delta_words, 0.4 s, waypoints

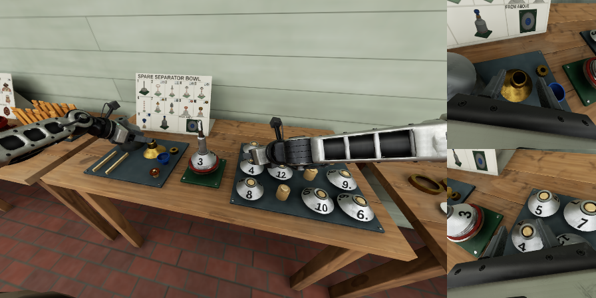R 110 354 409, -30 64 71, 92 0 39, 56. L -328 352 511, 50 65 57, 76 -1 -65, 60. Camera 444, 0 63 78, 100 0 0

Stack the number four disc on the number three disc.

R right 8 down 1 away 3 tipaway 0 L right 0
